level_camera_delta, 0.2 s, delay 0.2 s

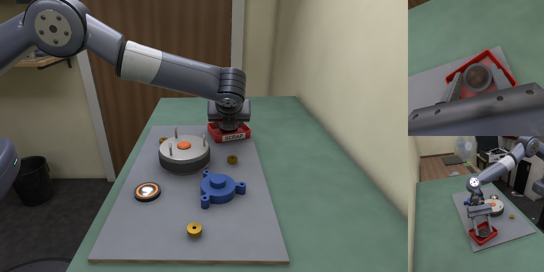R 66 322 700, 6 71 70, 100 -1 -8, 55. Camera 365, -1 46 89, 100 3 0

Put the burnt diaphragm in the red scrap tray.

R500512499500500500497
